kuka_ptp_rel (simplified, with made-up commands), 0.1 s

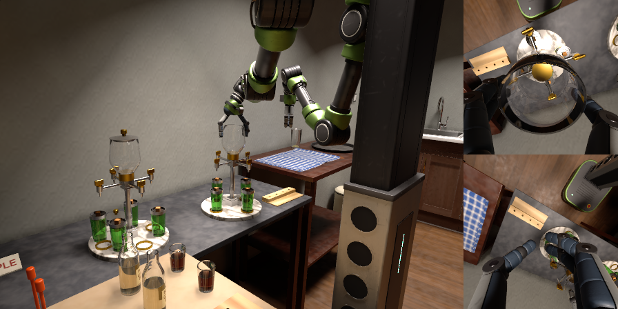R joints 19 9 125 -23 -99 -155, 475 -398 406, 0 0 -100, -58 82 0, 15, tips 0 -16 145, 12 16 147, -12 15 147. L joints -42 53 44 -39 -106 -81, 608 -166 364, 0 -1 -100, 43 90 -1, 100, tips 0 59 145, 12 -58 147, -12 -58 147. Torso joints 841. Base. Camera -383 845 608, 68 -69 -23, -71 -71 2

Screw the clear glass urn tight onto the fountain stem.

R: PTP_REL {A1 0.00, A2 -0.03, A3 0.07, A4 0.00, A5 -0.02, A6 -0.01}
R: GRIP(14.4)
L: PTP_REL {A1 -0.09, A2 0.38, A3 -0.85, A4 -0.26, A5 -0.13, A6 0.53}
L: GRIP(100.2)
